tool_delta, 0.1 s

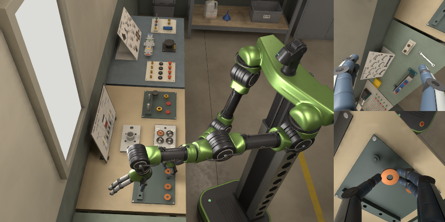R 71 1656 1047, 0 100 0, 68 0 -73, 31, tips 0 -24 145, 12 23 147, -12 24 146. L -119 1210 669, -47 87 -14, 81 49 32, 126, tips 0 75 145, 12 -74 147, -12 -74 147. Base. Camera 2561, 3 73 68, 100 -4 0

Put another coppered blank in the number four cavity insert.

R541460481500500500486t500510497i500490497m500491497 L500500500500500500500 B500500500
